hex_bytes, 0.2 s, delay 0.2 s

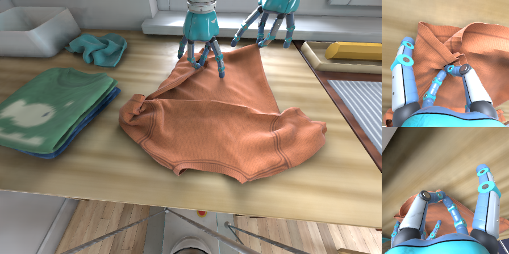R 196 188 408, -4 100 0, 3 0 -100, 0, tips 0 -9 122, 75 0 122, 0 3 118, -75 0 122. L 25 227 370, 2 100 0, 64 -1 77, 0, tips 0 7 121, 76 0 122, 0 -6 120, -75 0 122. Base. Head 0 56. Camera 239, 0 83 56, 100 0 0

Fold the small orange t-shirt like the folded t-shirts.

800800800800800800FFF8008008008008008008008008008008008008077FB7A6800800800FFF800800800800800800800800800800800800800800800800800
